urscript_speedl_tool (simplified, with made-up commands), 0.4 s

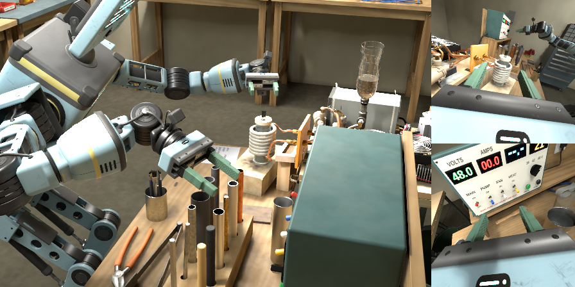R 17 541 905, 76 33 -55, -59 0 -81, 68. L 163 636 1632, -1 0 -100, -100 0 1, 68. Base. Camera 865, 0 45 89, 100 -1 0

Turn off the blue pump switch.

right: speedl(in_tool([-0.001, 0.012, -0.035, 0.00, 0.00, 0.00]), a=5)
right: rq_move(98)
left: speedl(in_tool([0.000, 0.000, 0.000, 0.00, 0.00, 0.00]), a=5)
left: rq_move(97)
set_base([0.000, 0.000, 0.000])
